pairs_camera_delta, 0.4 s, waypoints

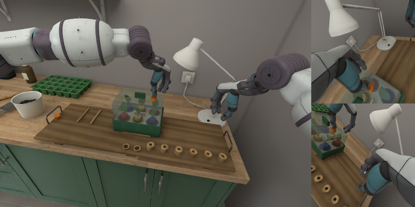R 257 37 593, -8 83 56, -22 -56 80, 25, tips 21 35 153, 34 81 155, 9 81 155. L 14 -60 696, -8 82 56, -61 40 -68, 35, tips 22 -30 153, 34 -86 155, 9 -86 154. Base. Camera 1488, 8 -82 -56

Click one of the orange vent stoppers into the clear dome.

R: position x=-1 y=+0 z=-1 grip=-1 thumb thumb_x=+0 thumb_y=+0 thumb_z=+0 index index_x=+0 index_y=+1 index_z=+0 middle middle_x=+0 middle_y=+0 middle_z=+0 | L: position x=-3 y=+14 z=+10 rotation rx=+0.0 ry=+0.1 rz=+0.0 grip=-1 thumb thumb_x=+0 thumb_y=+0 thumb_z=+0 index index_x=+0 index_y=+1 index_z=+0 middle middle_x=+0 middle_y=+0 middle_z=+0 | base forward=+0 left=+0 turn_left=+0.0
